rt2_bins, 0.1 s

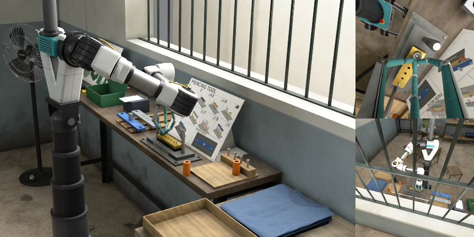R 457 -107 68, 0 -1 -100, 99 -15 0, 0, tips 0 -7 195, 2 8 193, 1 0 191. Base. Camera -883 -1799 916, 60 72 -34, 77 -64 1

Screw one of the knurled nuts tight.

0 128 128 128 128 128 121 218 128 129 128 128 128 129 128 128 129 128 128 128
